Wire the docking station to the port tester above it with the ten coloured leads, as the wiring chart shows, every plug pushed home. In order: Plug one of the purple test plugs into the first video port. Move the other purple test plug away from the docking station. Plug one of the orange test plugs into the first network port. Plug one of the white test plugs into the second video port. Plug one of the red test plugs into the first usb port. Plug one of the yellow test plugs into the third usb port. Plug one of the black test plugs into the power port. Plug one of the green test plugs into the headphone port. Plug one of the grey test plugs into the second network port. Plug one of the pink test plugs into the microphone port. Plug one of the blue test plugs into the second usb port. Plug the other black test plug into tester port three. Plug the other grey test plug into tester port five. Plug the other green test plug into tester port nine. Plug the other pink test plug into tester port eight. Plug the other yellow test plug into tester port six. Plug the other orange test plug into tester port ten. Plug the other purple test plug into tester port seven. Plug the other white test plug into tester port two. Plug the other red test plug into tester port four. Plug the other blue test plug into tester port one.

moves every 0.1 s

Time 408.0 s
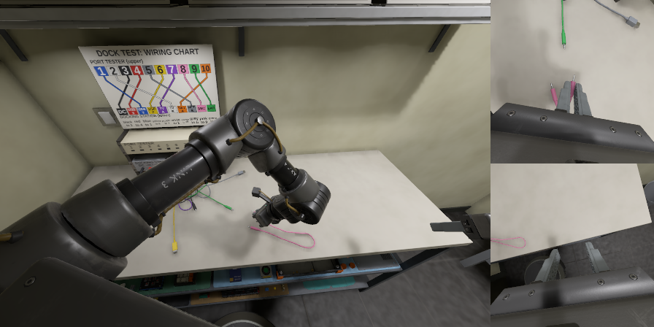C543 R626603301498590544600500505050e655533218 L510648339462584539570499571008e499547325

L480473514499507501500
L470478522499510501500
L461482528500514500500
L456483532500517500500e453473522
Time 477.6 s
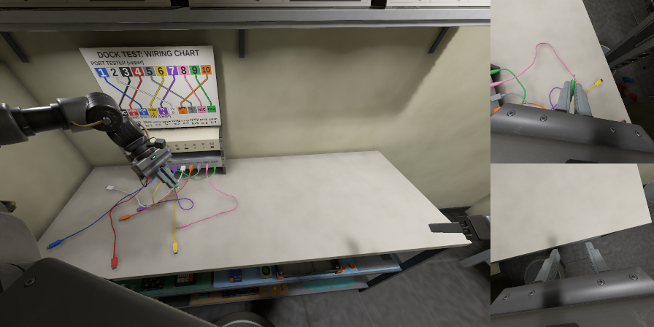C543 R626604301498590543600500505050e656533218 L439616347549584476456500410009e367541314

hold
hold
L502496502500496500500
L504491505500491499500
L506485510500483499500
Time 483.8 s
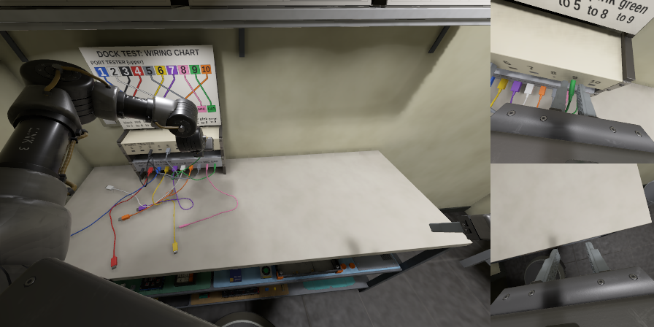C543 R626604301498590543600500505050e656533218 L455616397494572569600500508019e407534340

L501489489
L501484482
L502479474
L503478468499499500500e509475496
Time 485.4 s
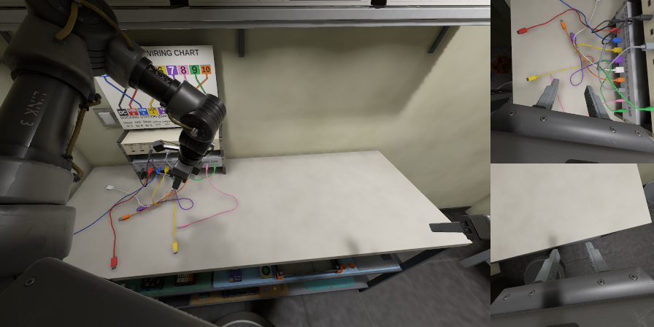C543 R626604301498590544600500505050e655533218 L443613346453588506510499599049e433508336

L488546467499461492500
L489550470500465492500
L492552476501472494500
L495549483501480496500e478548510
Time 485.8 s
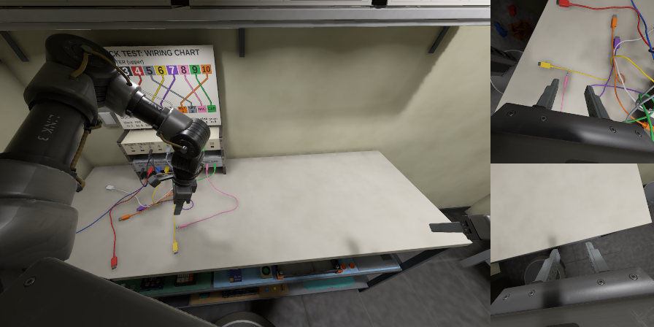C543 R626604301498590543600500505050e656533218 L439634335464592486464500593049e422525342

L498543491501489498500
L499537496
L501529499e500529504
L500520500500500499500e495526501
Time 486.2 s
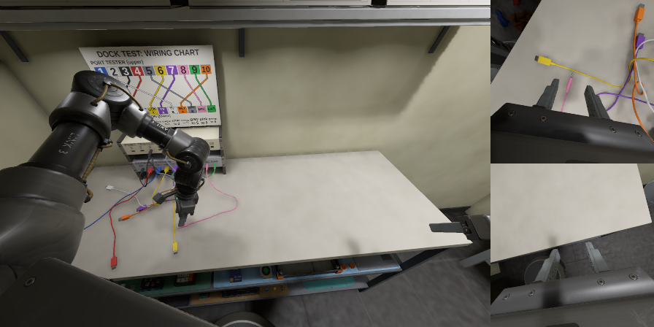C543 R626604301498590543600500505050e655533218 L439648333466593485459500591049e419540344

L500511500
L500505500
hold
hold
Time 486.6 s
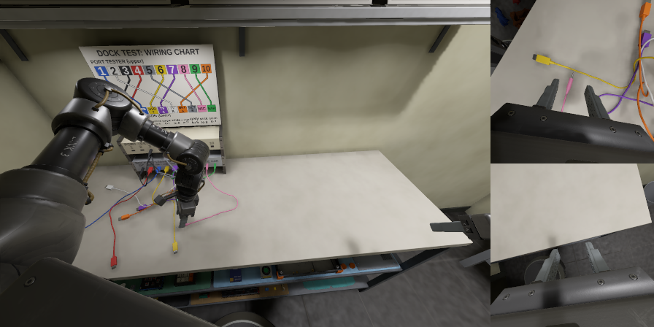C543 R626603301498590543600500505050e656533218 L439650333467593484458500591049e418544345

hold
L500503500499501503469
L499507499497503507500
L500513498496505511500
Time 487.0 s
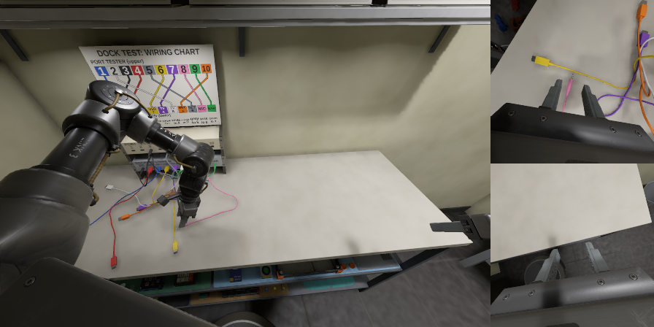C543 R626603301498590543600500505050e656533218 L439652333460590483461500592031e422546346

L502517498495506513500
L502517499496504510500
L501514499498502506500
L499510499
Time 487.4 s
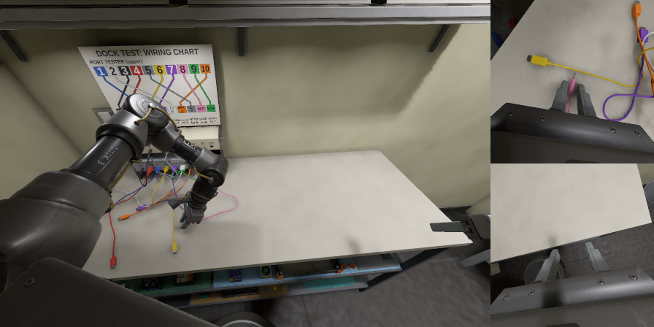C543 R625604301498590543600500505050e655533218 L439659332448584481466500594018e435554347

L499507500
hold
hold
hold
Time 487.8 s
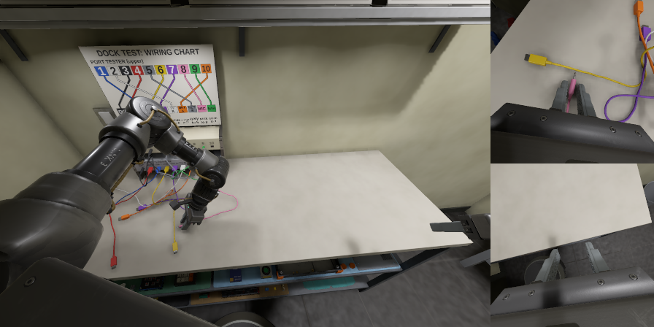C543 R626603301498590543600500505050e656533218 L439660332448584481466500594018e436556347

L500500500500500500481
hold
L499500499
hold
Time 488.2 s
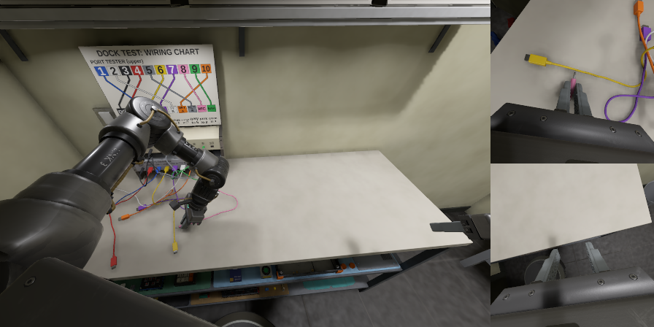C543 R626603301498590543600500505050e656533218 L439660332448584481466500594009e436556347

hold
hold
hold
hold
L500495500
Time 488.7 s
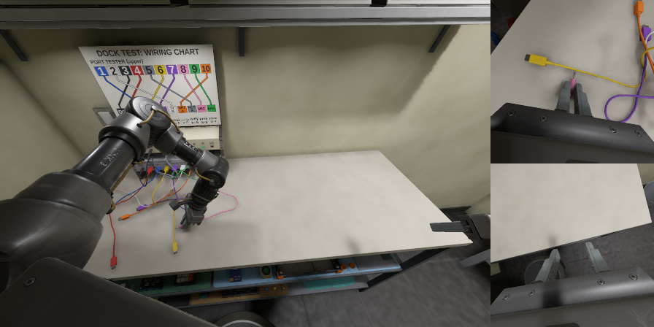C543 R626603301498590543600500505050e656533218 L439660332448584481466500594009e436556347

L500490500
L500481500
L500474500
L500467500e497469499
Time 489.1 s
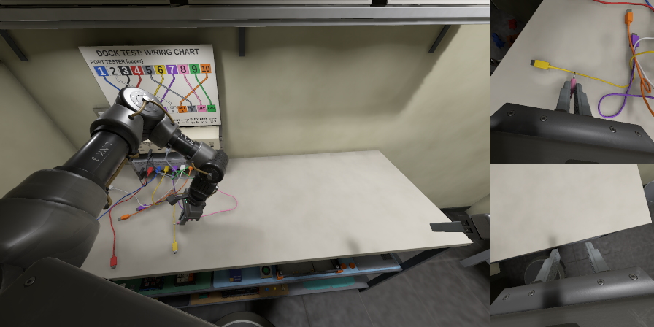C543 R626604301498590543600500505050e656533218 L439651332449584482466500594009e434550347

L499463500e503460497
L500459502500503500500e503458495
L501457504499506500500e501461493
L501455511499513500500e503459491
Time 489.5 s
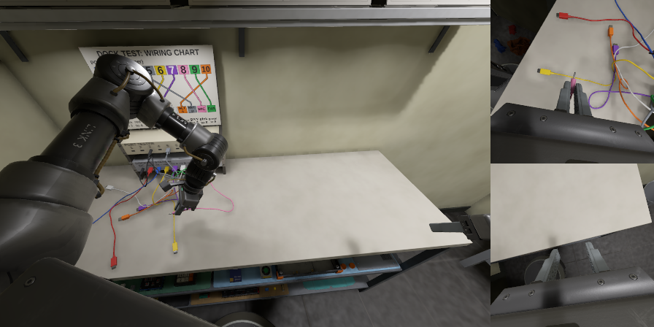C543 R626604301498590543600500505050e655533218 L439634334448584485472500596009e434533345

L502452518500520501500e512450487
L503450525500528501500e514447483
L504451529500535501500e508451481
L505456533500539500500e499459481
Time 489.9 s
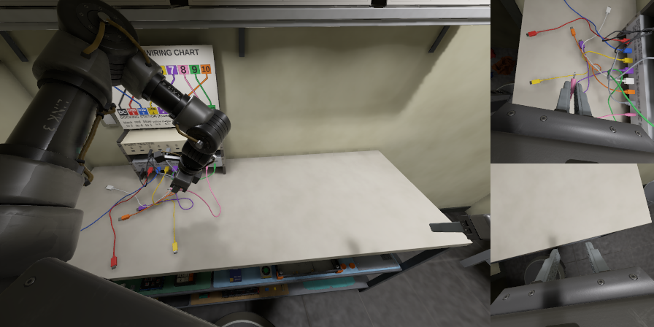C543 R626604301498590543600500505050e655533218 L441614345446584508515500599009e438513339

L505463535500540500500
L505473535500540500500
L506483534501540500500
L507493534501540500500
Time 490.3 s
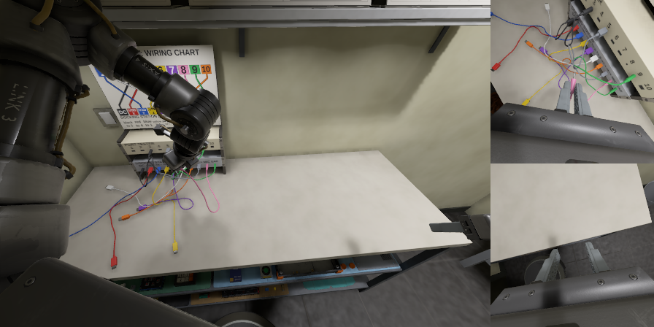C543 R626604301498590543600500505050e656533218 L444604359459584536567500575009e432503333

L507501533500540500500
L507508533500539499500
L507513533501538499500e443531502
L505516533501533499500e442542502
